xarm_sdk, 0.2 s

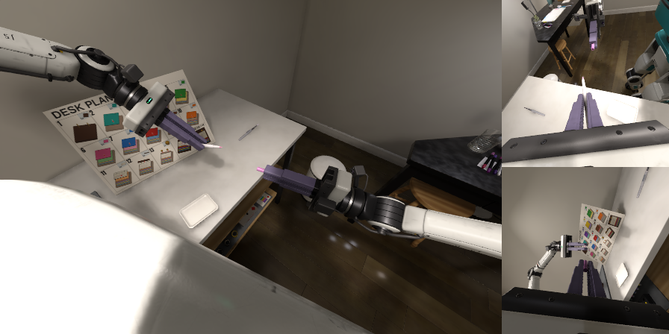R 390 92 999, 0 100 0, 0 0 -100, 9. L 403 304 1006, 20 -65 -73, -98 -18 -11, 8. Base. Head 24 52. Camera 139 30 1344, 57 25 -78, 41 -91 0
right.set_servo_cartesian([390.2, 92.4, 999.3, -90.1, 0.0, -0.3])
right.set_gripper_position(62)
left.set_servo_cartesian([402.9, 303.7, 1005.7, -171.2, -42.5, -85.6])
left.set_gripper_position(56)
base.move(0.0, 0.0, 0.0)
head.move(24.1, 51.6)

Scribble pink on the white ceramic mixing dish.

right.set_servo_cartesian([389.9, 83.5, 1000.3, -90.0, -0.1, 0.1])
right.set_gripper_position(0)
left.set_servo_cartesian([416.9, 317.9, 1004.3, -162.0, -49.9, -79.8])
left.set_gripper_position(3)
base.move(-0.2, 0.0, 0.0)
